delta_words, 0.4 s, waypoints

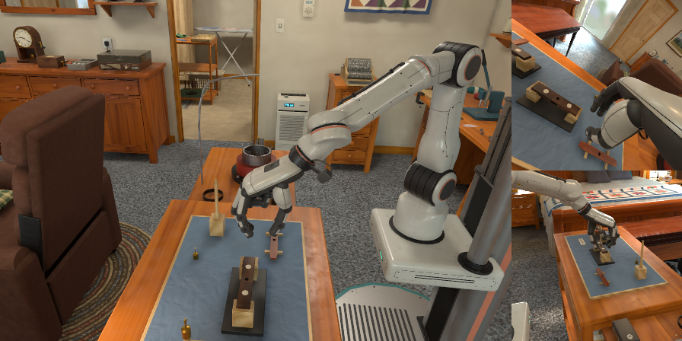R 26 529 700, -2 100 -2, -100 -2 7, 37, tips 21 38 176, 34 96 178, 9 96 178, -14 57 93, -30 55 85. Camera 1508, 1 47 89, 100 -2 0

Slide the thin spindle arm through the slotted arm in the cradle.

R right 39 down 52 away 108 tipaway 1 tipright 1 open 1t500500500i500500500m500499500r500500500l501500499
